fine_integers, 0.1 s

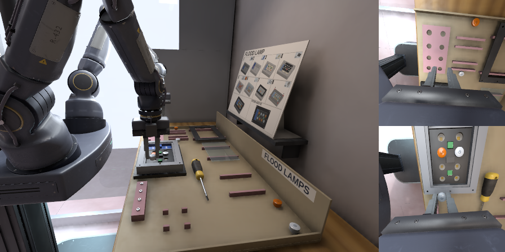R 342 -92 87, 0 -1 -100, 100 6 0, 21. L 367 252 119, 0 0 -100, 100 0 0, 26. Base. Camera 369 -672 365, 15 94 -30, 99 -15 2
34200,-9228,8702,21532,22791,-111,2069,36719,25229,11929,22224,22202,-19,2621,0,0,0

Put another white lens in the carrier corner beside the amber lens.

34197,-3550,8646,21505,22966,-18,1781,36720,25222,11925,22224,22204,-25,2621,-1,-2,0
